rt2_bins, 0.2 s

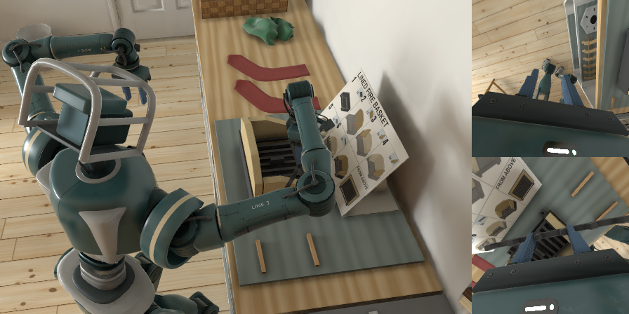R 509 -290 256, 1 -20 -98, -99 -15 2, 62. L 373 259 285, 0 0 -100, 27 -96 0, 46. Base. Camera -328 -665 1225, 54 40 -74, 59 -81 -1

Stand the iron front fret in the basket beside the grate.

0 161 140 129 116 125 170 135 128 128 128 128 128 128 149 128 128 128
